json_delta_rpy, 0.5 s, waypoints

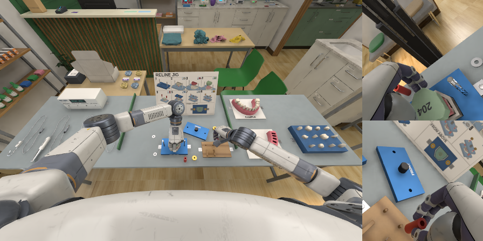R 437 -209 82, -3 -1 -100, 96 27 -3, 9, tips 15 33 124, 24 58 126, 6 56 125, -10 40 59, -21 40 54. L 424 42 63, 0 0 -100, 100 -1 0, 62, tips 15 -6 124, 24 -83 125, 7 -83 125, -10 -42 56, -22 -41 51. Base. Head 0 54. Camera 122 -1 712, 58 0 -81, 0 -100 0

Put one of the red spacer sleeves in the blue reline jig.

{"right": {"position": {"x": -2.4, "y": 109.8, "z": 44.1}, "rotation": {"roll": 0.0, "pitch": 0.5, "yaw": 0.0}, "grip": 0.00, "thumb": {"thumb_x": 1.1, "thumb_y": 14.7, "thumb_z": -5.1}, "index": {"index_x": -1.9, "index_y": -8.8, "index_z": -3.1}, "middle": {"middle_x": -0.4, "middle_y": -6.9, "middle_z": -3.1}, "ring": {"ring_x": -1.0, "ring_y": 1.7, "ring_z": -2.7}, "little": {"little_x": -0.3, "little_y": 1.7, "little_z": -3.2}}, "left": {"position": {"x": 3.1, "y": 22.7, "z": 44.9}, "rotation": {"roll": -1.6, "pitch": 1.0, "yaw": 16.9}, "grip": 0.70, "thumb": {"thumb_x": 0.0, "thumb_y": -0.1, "thumb_z": 0.0}, "index": {"index_x": 0.1, "index_y": -4.8, "index_z": 0.0}, "middle": {"middle_x": 0.0, "middle_y": -4.7, "middle_z": 0.0}, "ring": {"ring_x": 0.1, "ring_y": 2.3, "ring_z": 7.0}, "little": {"little_x": 1.2, "little_y": 1.8, "little_z": 8.4}}, "base": {"forward": 0.0, "left": 0.1, "turn_left": 0.0}, "head": {"pan": 0.1, "tilt": 0.0}}
